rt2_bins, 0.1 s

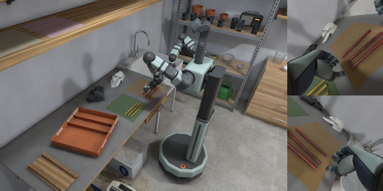R 423 -108 940, 0 15 -99, 100 0 1, 26, tips 13 20 105, 17 58 106, 4 59 105, -10 59 102. L 408 111 932, -2 -14 -99, -100 0 2, 29, tips 13 -18 105, 17 -59 105, 3 -59 105, -10 -59 102. Base. Camera -305 1377 2039, 41 -67 -62, -84 -54 3

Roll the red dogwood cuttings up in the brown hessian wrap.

0 120 134 119 128 128 128 173 127 129 128 128 128 128 128 128 128 128 128 128 120 123 119 128 128 128 172 128 130 129 128 128 128 128 128 128 128 128 128 128 128 128
